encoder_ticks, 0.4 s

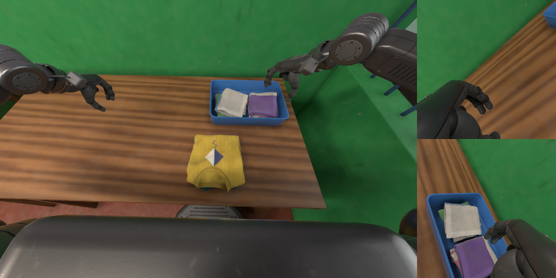R joints 100 62 -92 110 83 -59 16, 486 -230 213, 1 -6 -100, 82 56 -3, 79, tips 15 0 124, 23 94 125, 6 94 125, -10 40 66, -22 39 60. L joints 111 84 -108 118 73 -57 33, 439 369 190, 1 0 -100, -99 11 -1, 37, tips 15 -21 124, 24 -73 125, 6 -73 125, -10 -40 66, -22 -39 59. Torso joints 294. Base. Camera 79 2 568, 50 1 -86, 2 -100 0
3180,2755,1002,3303,2991,1374,2228,79,15,0,124,23,94,125,6,94,125,-10,40,66,-22,39,60,3313,3006,820,3395,2874,1395,2429,37,15,-21,124,24,-73,125,6,-73,125,-10,-40,66,-22,-39,59,294,0,0,2048

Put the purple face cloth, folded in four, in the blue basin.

3206,2869,1021,3463,2918,1303,2446,79,15,0,124,23,94,125,6,94,125,-10,40,66,-21,39,59,3313,3006,820,3395,2873,1395,2430,37,15,-21,124,24,-72,125,6,-73,125,-10,-40,66,-21,-39,59,294,0,0,2048
